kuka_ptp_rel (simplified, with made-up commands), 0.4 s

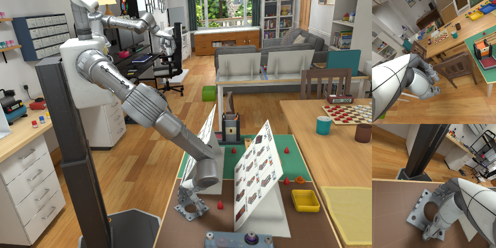R joints 38 79 -87 93 129 -49 -122, 344 -483 17, 1 -1 -100, -38 93 -1, 100, tips 9 -10 133, 25 107 136, 6 107 135, -11 107 131. L joints 67 112 -61 140 79 -53 52, 499 397 489, 0 0 -100, -100 10 0, 12, tips 16 -37 134, 26 -65 136, 7 -65 135, -11 -44 71. Torso joints 861. Base. Camera 155 -1335 769, 21 89 -40, 96 -27 -8

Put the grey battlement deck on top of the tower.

R: PTP_REL {A1 0.47, A2 1.48, A3 0.23, A4 1.81, A5 -0.22, A6 -0.27, A7 0.87}
R: GRIP(85.4)
R: SET_thumb({thumb_x 0.1, thumb_y 1.0, thumb_z -0.4})
R: SET_index({index_x -0.1, index_y -1.5, index_z 0.2})
R: SET_middle({middle_x 0.0, middle_y -1.2, middle_z 0.3})
L: GRIP(12.3)
